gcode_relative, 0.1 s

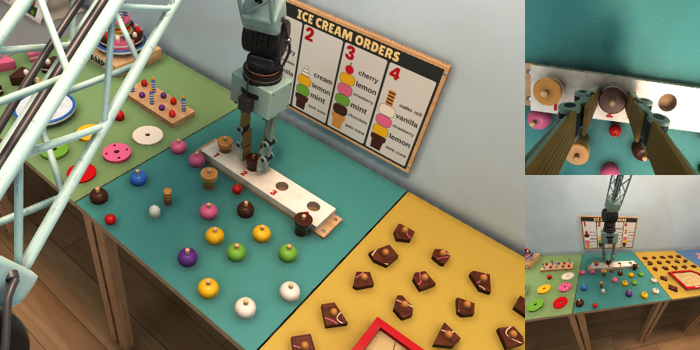R 828 296 67, 0 0 -100, 0 -100 0, 46. Camera 62 -288 883, 60 43 -67, 64 -76 9

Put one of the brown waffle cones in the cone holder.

G91 G1 X0.0 Y0.0 Z0.0 A0.0 B0.0 C0.0 S55.5
